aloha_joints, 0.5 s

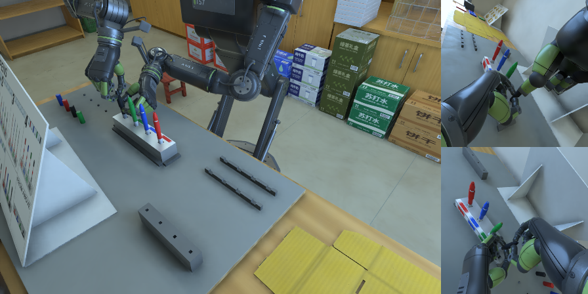R joints 76 33 -79 109 50 -80 63, 496 -61 940, -5 1 -100, 98 22 -5, 1, tips 17 35 105, 19 57 108, 7 45 63, -10 43 56, -22 42 51. L joints 35 -1 -75 93 -40 -102 157, 499 -59 897, 87 -32 -39, -35 -94 0, 0, tips 19 -35 105, 19 -57 108, 6 -45 62, -10 -43 55, -22 -42 51. Torso joints 414. Base. Camera 917 565 1361, -62 -42 -66, -54 84 -3
[0.608, -0.025, -1.308, 1.618, -0.698, -1.779, 2.741, 0.00, 0.019, -0.035, 0.105, 0.019, -0.057, 0.108, 0.006, -0.045, 0.062, -0.010, -0.043, 0.055, -0.022, -0.042, 0.051, 1.325, 0.571, -1.378, 1.908, 0.871, -1.398, 1.108, 0.01, 0.017, 0.035, 0.105, 0.019, 0.057, 0.108, 0.007, 0.045, 0.063, -0.010, 0.043, 0.056, -0.022, 0.042, 0.051, 0.414, 0.000, 0.000, 0.000]

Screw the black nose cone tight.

[0.609, -0.028, -1.308, 1.618, -0.698, -1.781, 2.739, 0.00, 0.020, -0.046, 0.100, 0.021, -0.044, 0.100, 0.006, -0.045, 0.062, -0.010, -0.043, 0.056, -0.021, -0.041, 0.051, 1.343, 0.465, -1.405, 1.883, 0.793, -1.650, 1.471, 0.00, 0.018, 0.044, 0.101, 0.021, 0.048, 0.103, 0.007, 0.045, 0.064, -0.010, 0.043, 0.056, -0.021, 0.041, 0.051, 0.414, 0.000, 0.000, 0.000]
